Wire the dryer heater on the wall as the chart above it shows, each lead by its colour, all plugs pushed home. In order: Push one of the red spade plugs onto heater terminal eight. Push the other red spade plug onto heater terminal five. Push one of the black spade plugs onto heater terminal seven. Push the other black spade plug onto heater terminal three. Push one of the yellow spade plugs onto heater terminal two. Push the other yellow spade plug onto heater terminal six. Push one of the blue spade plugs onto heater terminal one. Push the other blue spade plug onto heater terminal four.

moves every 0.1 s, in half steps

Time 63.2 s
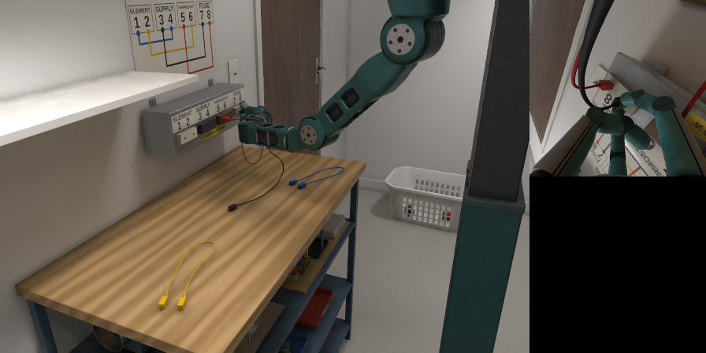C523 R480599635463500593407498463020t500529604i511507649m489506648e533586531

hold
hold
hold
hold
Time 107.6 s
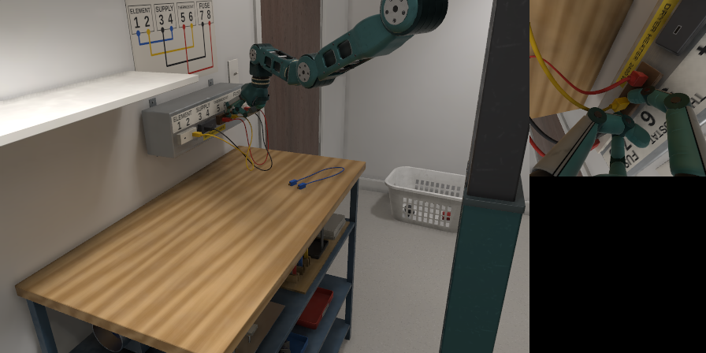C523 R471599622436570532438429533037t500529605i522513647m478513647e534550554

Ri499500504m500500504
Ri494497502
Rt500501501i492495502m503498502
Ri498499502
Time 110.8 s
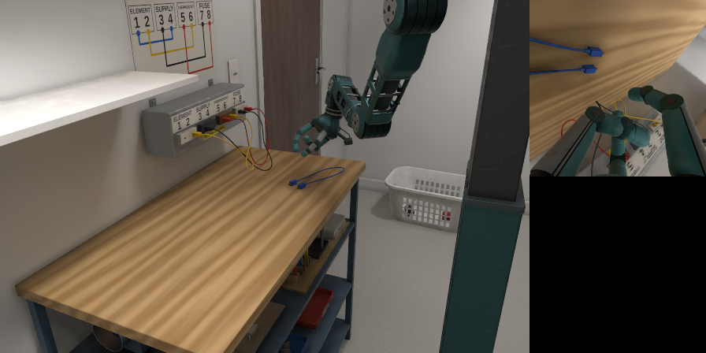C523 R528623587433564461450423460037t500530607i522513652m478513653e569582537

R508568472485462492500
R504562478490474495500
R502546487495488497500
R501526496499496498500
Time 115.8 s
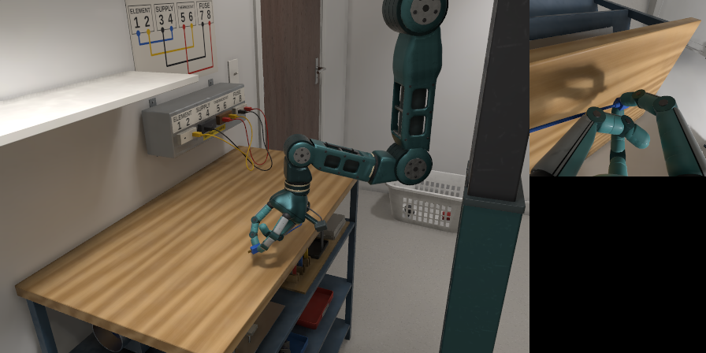C523 R494637472440572466437431463020t500529605i512507648m489506649e581595492

R461494382499506502500
R461496382499506502500
R461494382497506505500
R461490384495506506500
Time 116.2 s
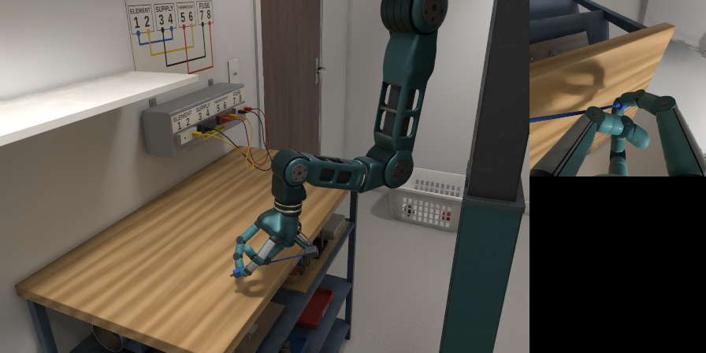C523 R484636444436570469438429467020t500529605i512507648m489506649e569595488

R465486389495506504500
R468484401494506502500
R476482428496504501500
R486482458498502501500
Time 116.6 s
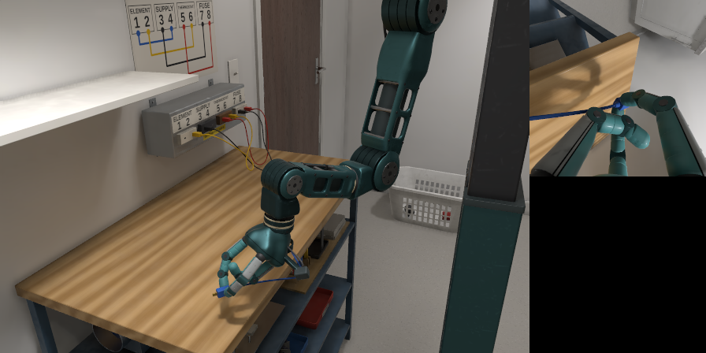C523 R478633425433569471437427472020t500529605i512507648m489506649e558592478

R493488483
R499494496
hold
hold
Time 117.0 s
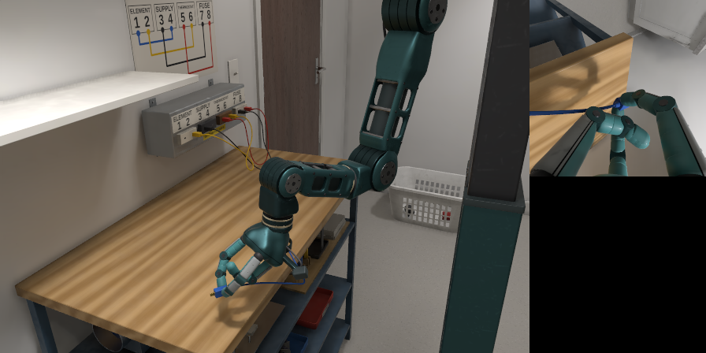C523 R478631424433568470437427472020t500529605i512507648m489506649e557592476

hold
R497494518501500502500
R493484540505502503500
R487476569515510508500
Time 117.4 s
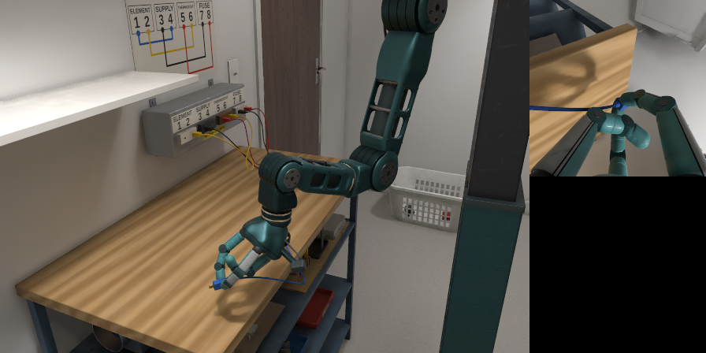C523 R477629430432568473438427471020t500529605i512507648m489506649e557592477

R482472595525516513500
R480470608530518516500
R479470611532518516500
R477472611533518513500
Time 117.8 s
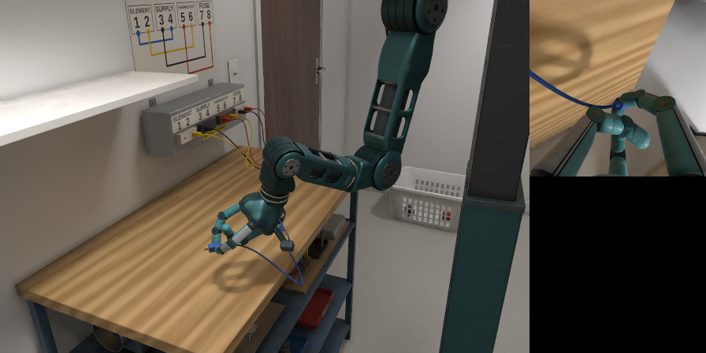C523 R472623454423563497442428462020t500529605i512507648m489506649e560593481

R477474611533518511500
R477474611534518511500
R479474611536520508500
R477472611535520506500
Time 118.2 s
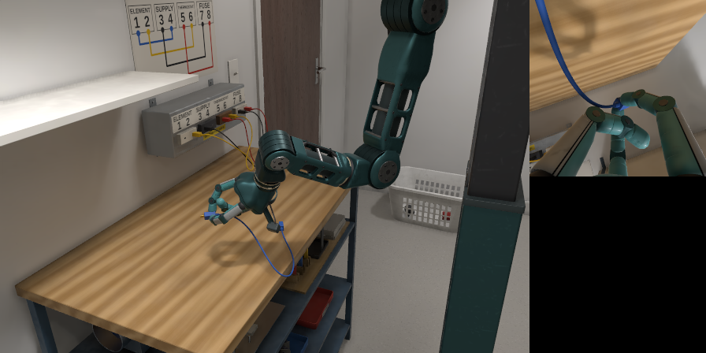C523 R467617479420556522441434453020t500529605i512507648m489506649e560593484

R475472612535520506500
R477474611537520506500
R477474611537520504500
R475474612538522501500
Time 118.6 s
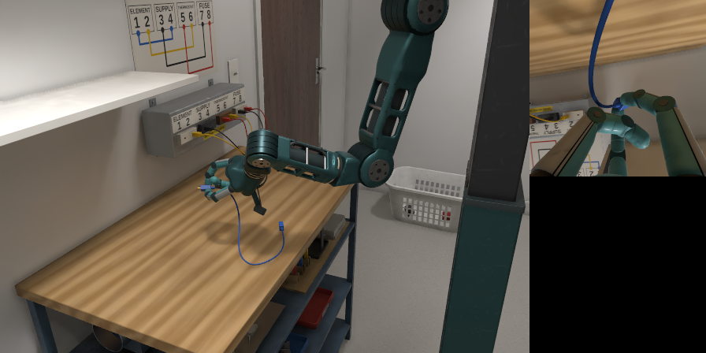C523 R463611500423547543436444446020t500529605i512507648m489506649e557593485

R474474610539522499500
R476478603539522497500
R478480594537522497500
R484484565527516498500
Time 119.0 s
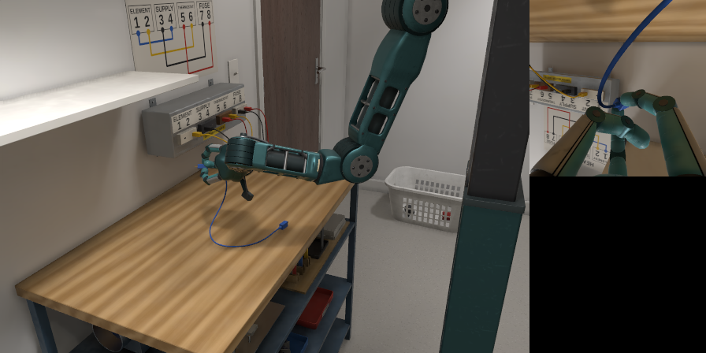C523 R459606524433533566427461444020t500529605i512507648m489506649e549591487

R491490534515508500500
R498496513506504500500
R499498504
hold
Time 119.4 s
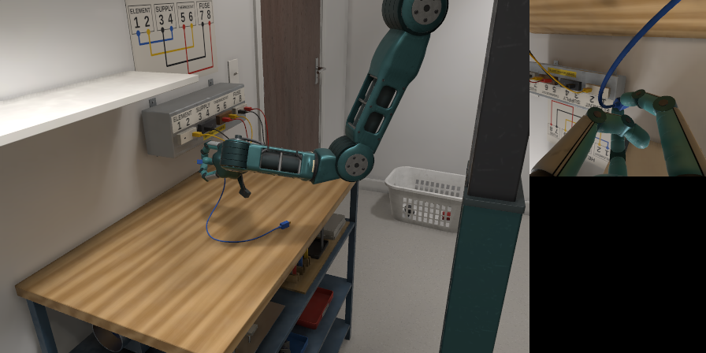C523 R458605528435528571424465445020t500529605i512507648m489506649e547590487

hold
hold
hold
hold
R500498500e498510499
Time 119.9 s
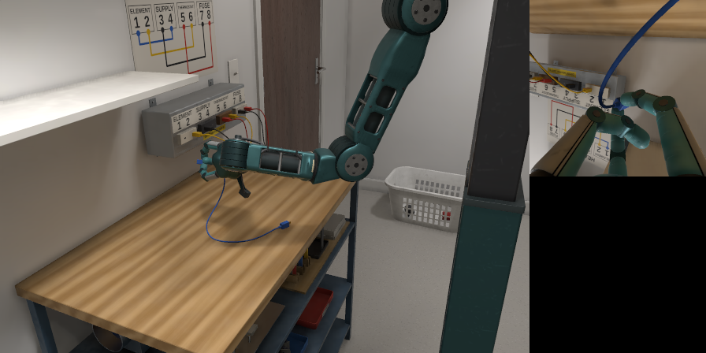C523 R458605529435528571424465445020t500529605i512507648m489506649e546590487

Re496520499
R500498500e496528499
Re494530500
Re491534498
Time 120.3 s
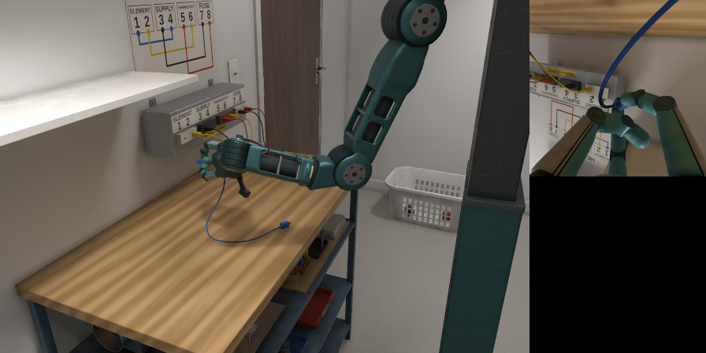C523 R458605528435528571424465445020t500529605i512507648m489506649e546595487

Re491536498
Re491536498
Re489534499
R500500500e489530499
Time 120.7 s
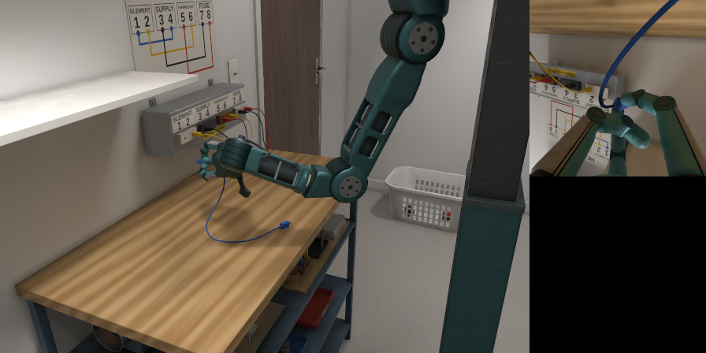C523 R458605528435528571424465445020t500529605i512507648m489506649e544603487

Re491526498
R500500500e491520498
R500502500e494514500
Re498508499
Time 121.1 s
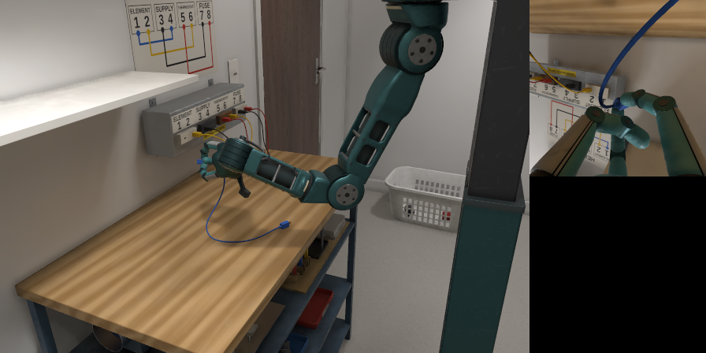C523 R458605528435528571424465445020t500529605i512507648m489506649e542607487

hold
hold
hold
R499500502502500499500
R493498511506504498500
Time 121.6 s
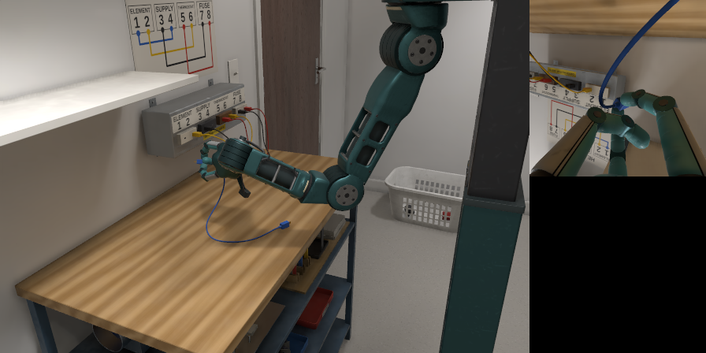C523 R458605528435528571424465445020t500529605i512507648m489506649e542608487

R487492520510510497500
R502478535519518494500
R525466549527524492500
R541456554533526492500
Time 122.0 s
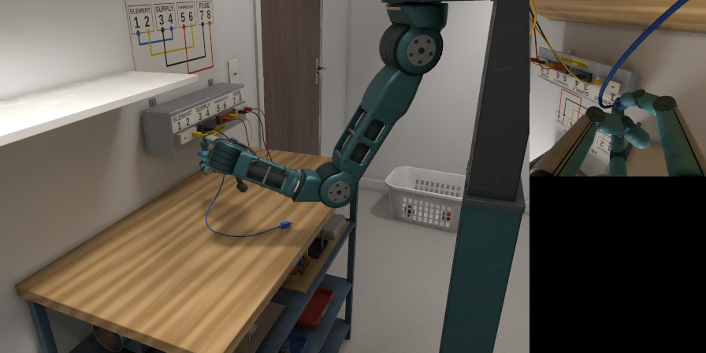C523 R459600536446520582417476451020t500529605i512507648m489506649e537606487

R546454557535524492500
R523462562534524490500
R488474566533520490500
R455496557523514493500
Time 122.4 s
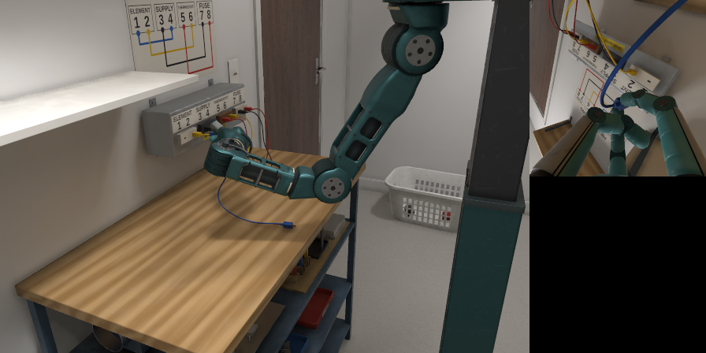C523 R465592548460504592409491460020t500529605i512507648m489506649e534604491

R438520544511508497500
R442532530504502499500
R454534522
R469526515
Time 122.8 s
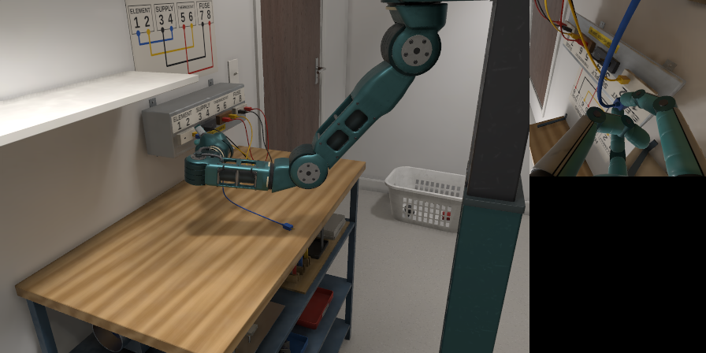C523 R452597557465496593407497465020t500529605i512507648m489506649e522595494

R480514510
R489508505
R496504501499500498500
hold
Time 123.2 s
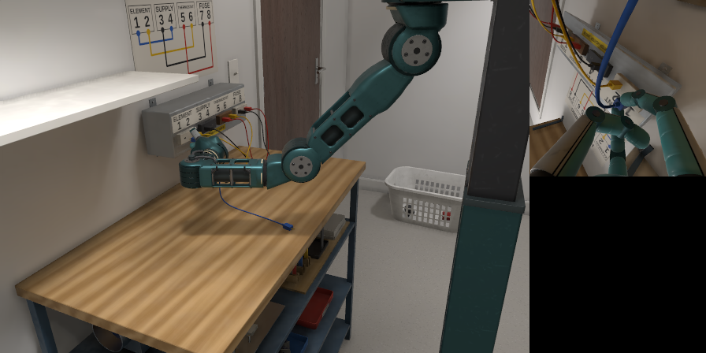C523 R449599559464497593407497464020t500529605i512507648m489506649e519593495

hold
hold
R497498503499498498500
R493498504499496496500
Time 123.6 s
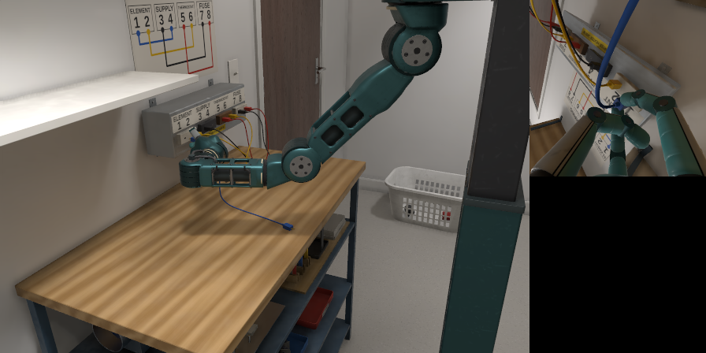C523 R449599559464497593407498464020t500529605i512507648m489506649e519593495

R492498507
R491500505
R491500505500498500500
R491502505
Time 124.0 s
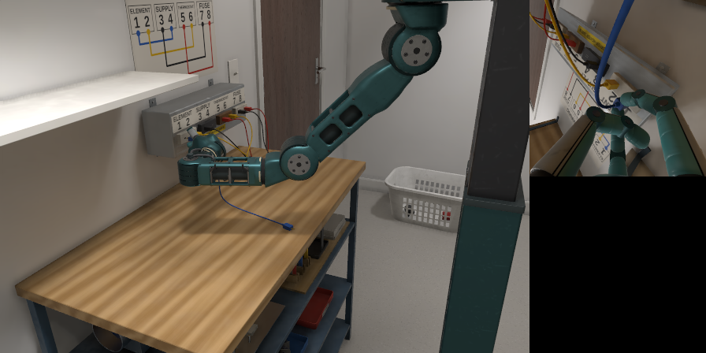C523 R447599560462498593407499462020t500529605i512507648m489506649e518592496

R491500505
R490498503
R489500505
R487500506
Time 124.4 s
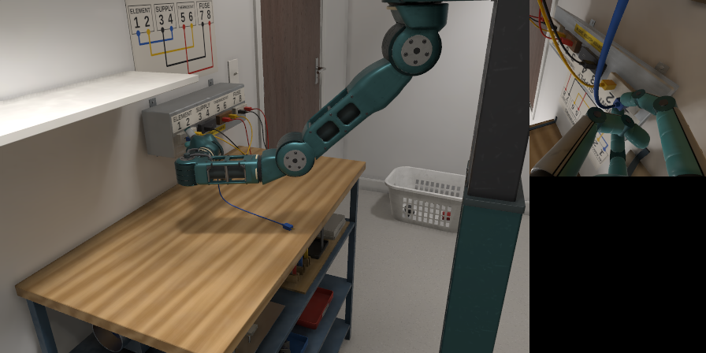C523 R445599561462498593407499462020t500529605i512507648m489506648e515589496

hold
hold
hold
hold
R492500507500498500500
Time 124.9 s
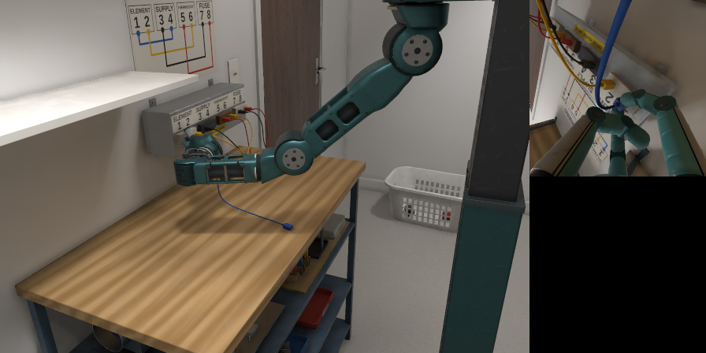C523 R445599561462498593407499462020t500529605i512507648m489506648e515588496

R488498510499494496500
R485498513499492496500
R483498513499494498500
R479500515t500501502
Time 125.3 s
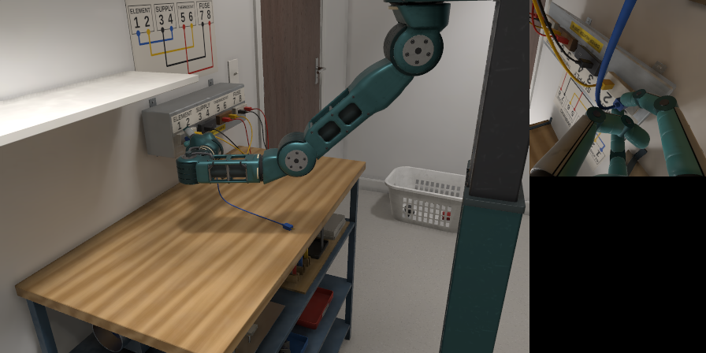C523 R444598562459499591409500459020t500529605i512507648m489506648e516590497

R477500513t500500499
R488500508
R493500504
R497500503
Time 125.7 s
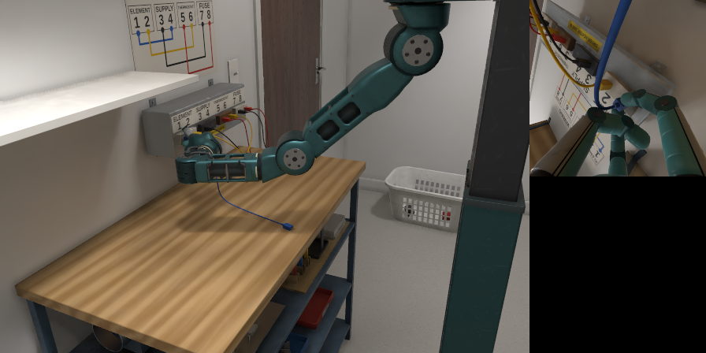C523 R443598562459499591409501459020t500529604i512507648m490506648e515589497

R499500502
hold
hold
Rt500501503i503502498m497502498
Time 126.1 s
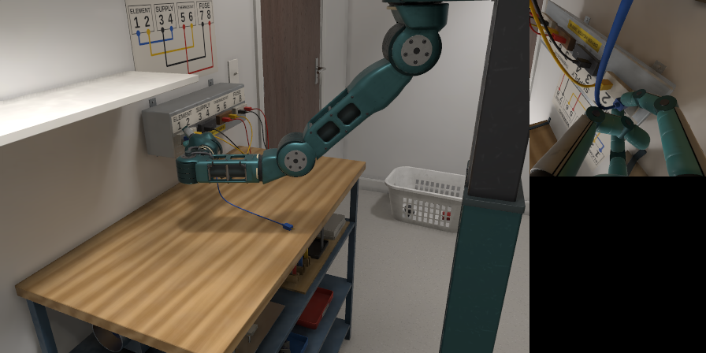C523 R443598562459499591409500459020t500529604i512507648m489506648e516590497

Ri508505499m492505499
Ri508505498m492505498
Rt500500498i508505498m492505498
Ri507504502m492505502
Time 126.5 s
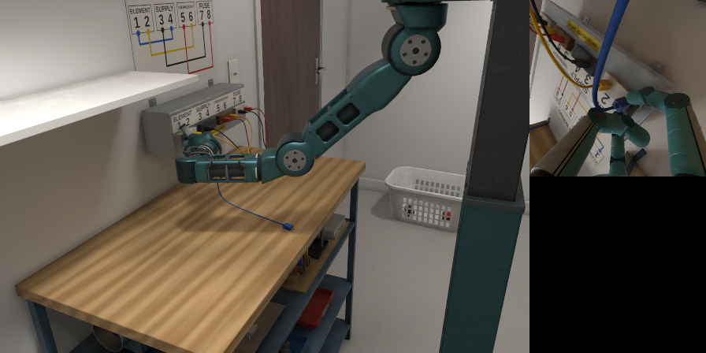C523 R443598563458499591409500458034t500530605i521512645m481511645e516590497

Ri501501504m497502504
Ri496498503m502499503
Ri496498503m503498503
Rt500500501i499499503m501499503
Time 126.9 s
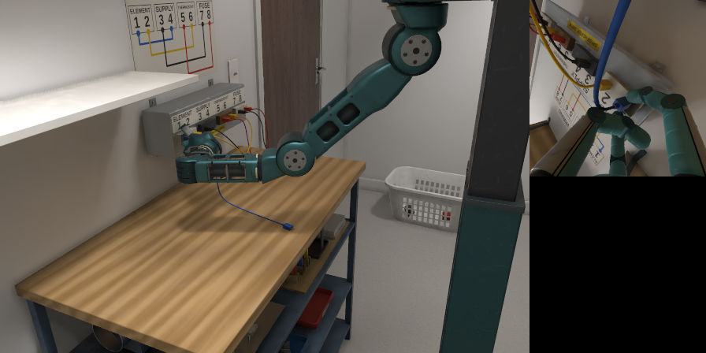C523 R443598563459499591409500459034t500530604i520512650m480512650e516590497

Rt500500502
Ri500500502m500500502
hold
R502500499
R509500495
R519502486
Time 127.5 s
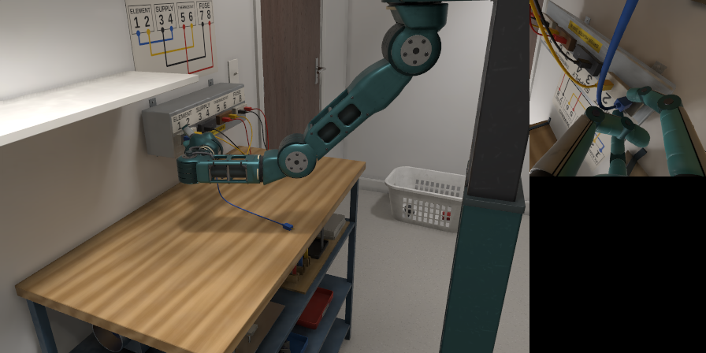C523 R444599562459500591409501459034t500530606i520512653m480512652e517591497

R529500471
R533500457
R530500447
R525500444500500500500
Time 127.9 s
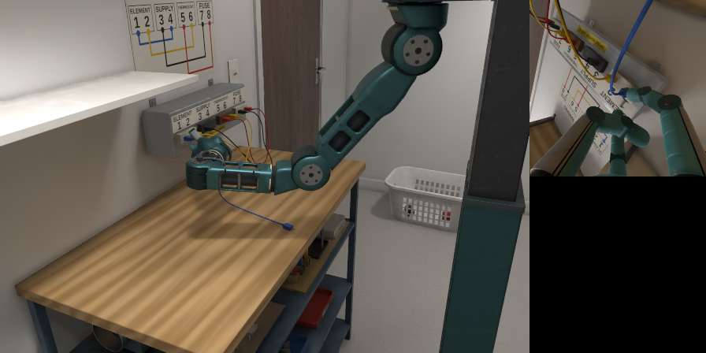C523 R450599552458500591409500458034t500530606i520512653m480512652e524597493

R518500442494500495500
R511500447486500489500
R496498472479500485500
R483498499476498484500
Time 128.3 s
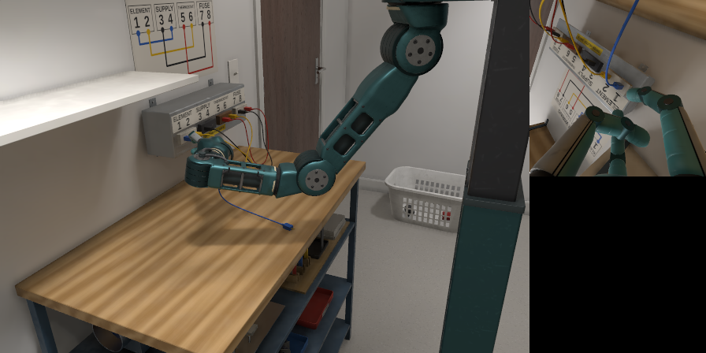C523 R451599543458514590409503458034t500530606i520512653m480512652e526598488

R491498511477496486500
R505500509481494487500
R519500501486496489500
R523498493492498494500
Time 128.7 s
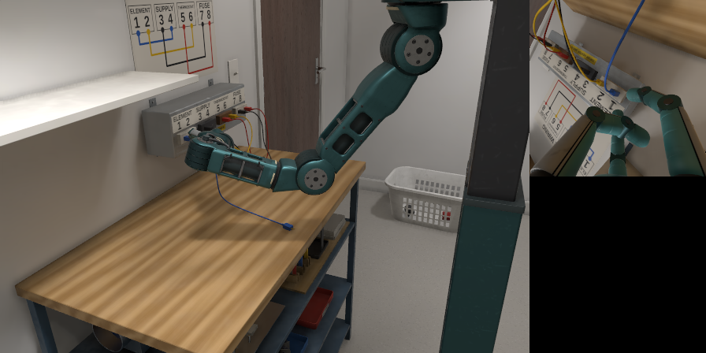C523 R452599545457528586411505454034t500530606i520512653m480512652e526598490

R517498493
hold
hold
hold
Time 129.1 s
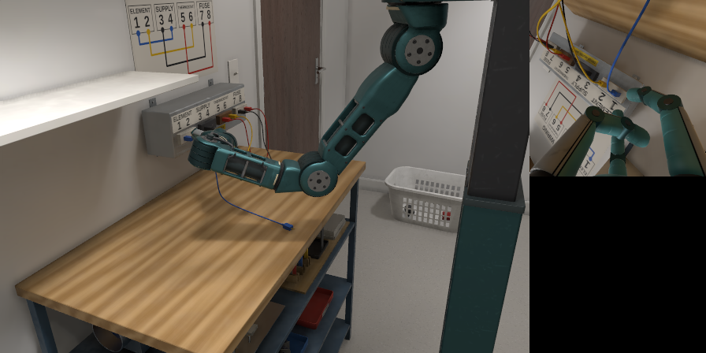C523 R454599544457529585411506454034t500530606i520512653m480512652e527600489

R500500500
R500500500
R500502500e502492499
Re504486501
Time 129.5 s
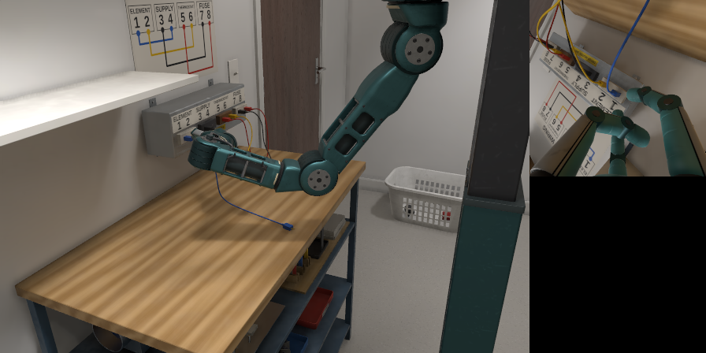C523 R454599544457529586411505454034t500530606i520512653m480512652e527599489

Re506480500
Re506476500
Re506472500
Re506468500
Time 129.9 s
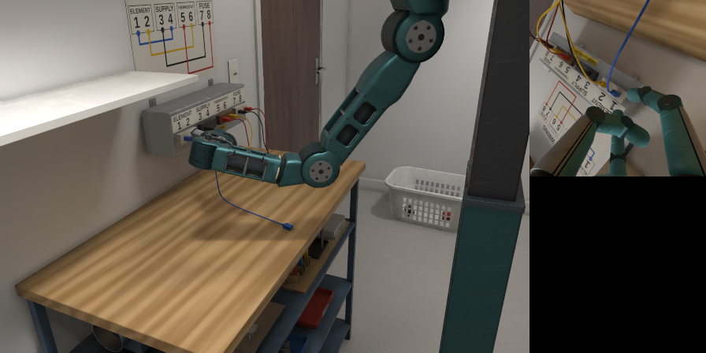C523 R454599544457529586411505454034t500529606i520512653m480512652e528594489

Re506464500
Re504462501
Re504462501
Re502462499
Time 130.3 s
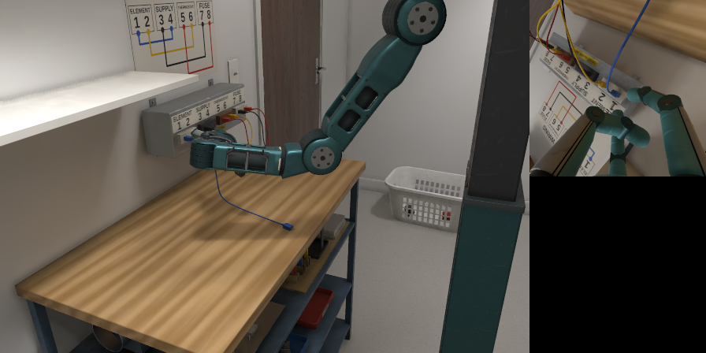C523 R454599544457529586411505454034t500530606i520512653m480512652e529586489

Re500460500
Re500458500
Re498458501
Re496462499
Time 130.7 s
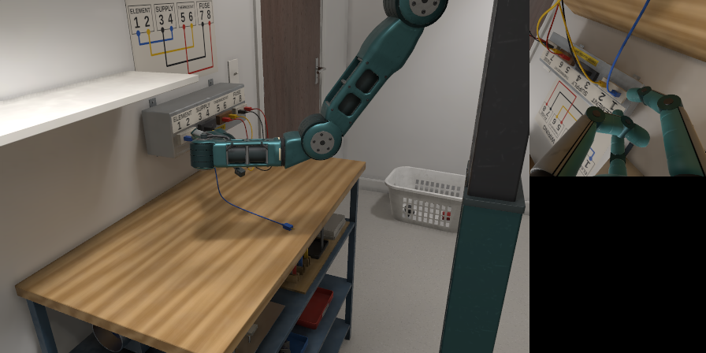C523 R454599544457529586411505454034t500529606i520512653m480512652e529577489

Re496468499
R500498500e498474501
Re498480501
hold
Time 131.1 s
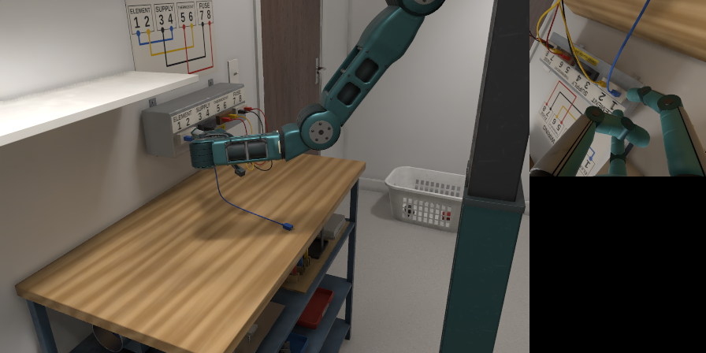C523 R454599544457529586411505454034t500530606i520512653m480512652e528571489

hold
hold
hold
R503498495494496495500
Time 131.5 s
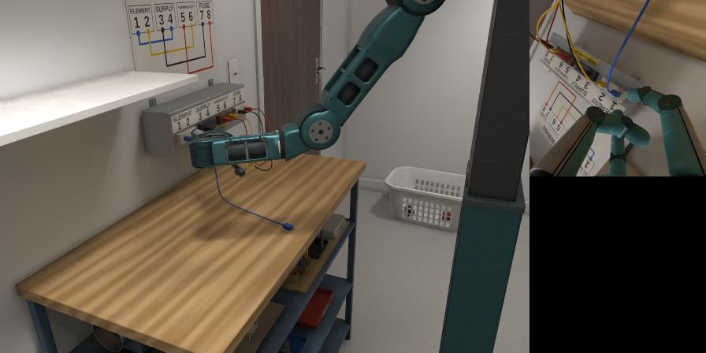C523 R454599544457530585412506454034t500530606i520512653m480512652e528571489

R505498488488490489500
R511498482482480480500
R517496478477472471500
R522496477476468468500
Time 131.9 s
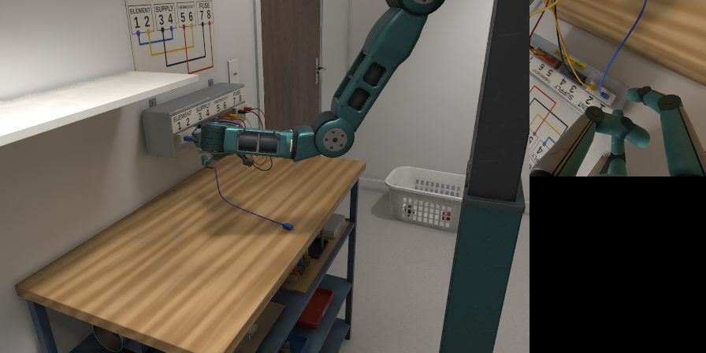C523 R457599539451550572422512439034t500530606i520512653m480512652e536576490

R527498477476466468500
R530504481478466467500
R530506483478464467500
R533510484480462466500
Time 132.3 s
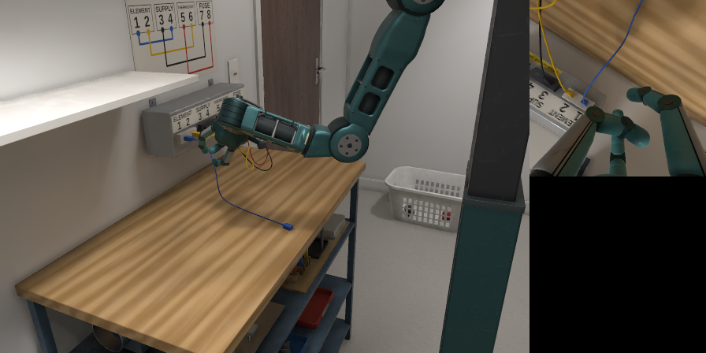C523 R462601535450570551441515421034t500530606i520512653m480512652e545580492

R533514484480460468500
R535516483480460468500
R537518485481460470500
R540520486481458472500
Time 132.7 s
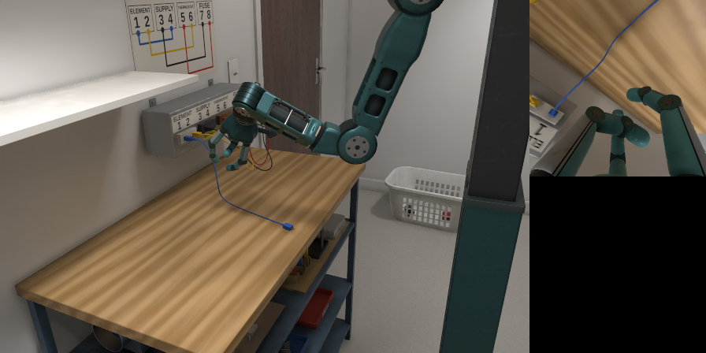C523 R471605530458588521475511404034t500529606i520512653m480512652e550582494

R541522484480456475500
R544522481480456477500
R548524479480456477500
R550526479479456477500
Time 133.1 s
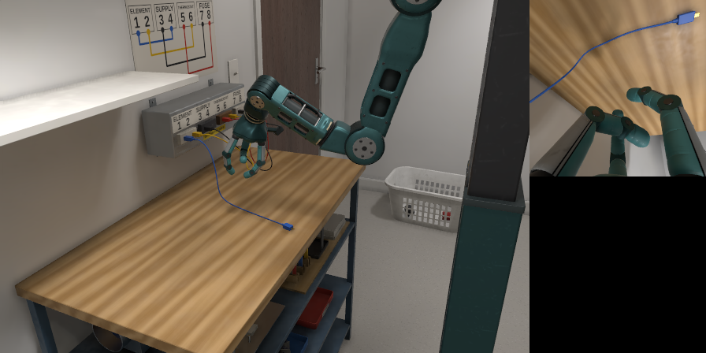C523 R481610525472596495509498400034t500530606i520512653m480512652e556583496

R552530478478456475500
R549532477478458475500
R546536478477460473500
R540536482477460471500
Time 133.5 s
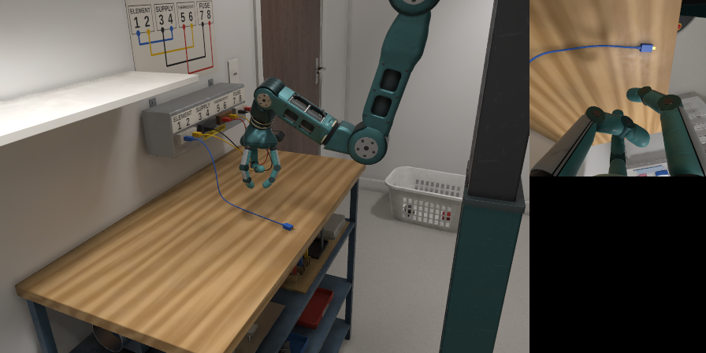C523 R492618519496596474537477410034t500530606i520512653m480512652e559584498

R537536485476460470500
R534534488476462470500
R531532493476464470500
R530530495474466468500
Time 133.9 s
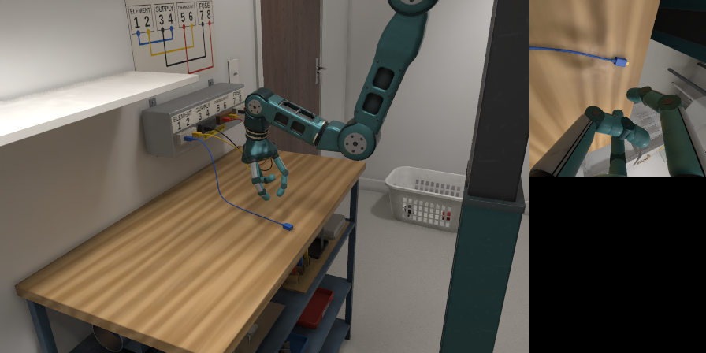C523 R501625516527587460552452430034t500530606i520512653m480512652e554582501

R529528498474466468500
R525532499472468471500
R521536500476472474500
R515538502483482484500
